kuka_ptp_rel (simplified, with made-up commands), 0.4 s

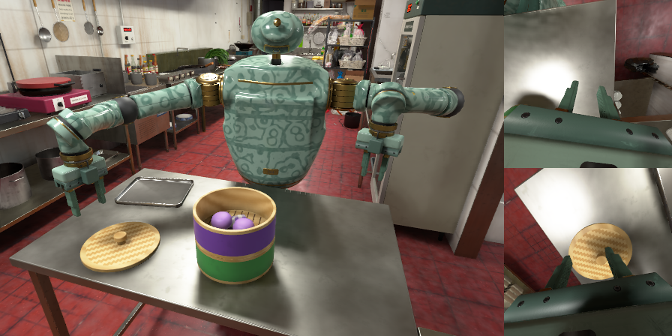R joints 86 55 -67 68 119 -120 -16, 569 -454 132, 0 0 -100, -92 38 0, 62. L joints 104 71 -85 129 137 -119 69, 386 300 187, -1 0 -100, 49 87 -1, 36. Torso joints 272. Base. Camera 1191 44 554, -90 -10 -42, -12 99 1

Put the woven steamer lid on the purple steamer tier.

R: PTP_REL {A1 -0.19, A2 -0.43, A3 -0.33, A4 1.39, A5 -0.03, A6 0.27, A7 1.68}
L: PTP_REL {A1 -0.04, A2 0.06, A3 0.01, A4 -0.04, A5 -0.04, A6 0.03, A7 -0.11}
